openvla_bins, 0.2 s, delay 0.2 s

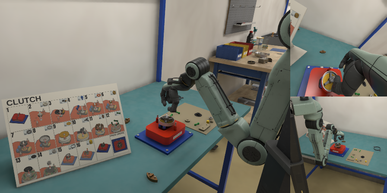R 100 55 1006, -14 91 38, -34 -41 85, 17, tips 22 31 129, 23 82 130, 8 53 89, -13 49 80. Base. Camera 587, 3 -92 -39

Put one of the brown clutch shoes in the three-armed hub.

128 125 152 133 106 113 49 128 128 128 128 129 128 128 128 128 128 128 128 128 128 128
